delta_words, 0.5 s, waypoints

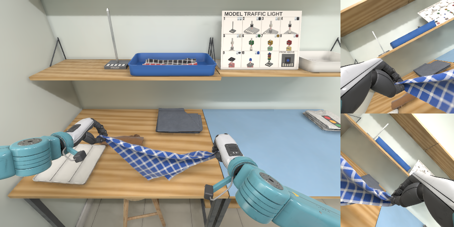R 150 385 343, 0 83 56, 0 -56 83, 0, tips 13 41 125, 20 50 125, 4 48 125. L -245 383 413, 29 84 46, 4 47 -88, 0, tips 16 -38 124, 21 -53 125, 4 -53 124. Base. Head 0 34. Camera 1433, 0 56 83, 100 0 0

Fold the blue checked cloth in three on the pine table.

R down 1 near 4 tipnear 1t503518494i500490496m500496498 L left 2 down 1 near 5 tipaway 0 close 1t501491497i499508497m500502499 B500500500 E501500
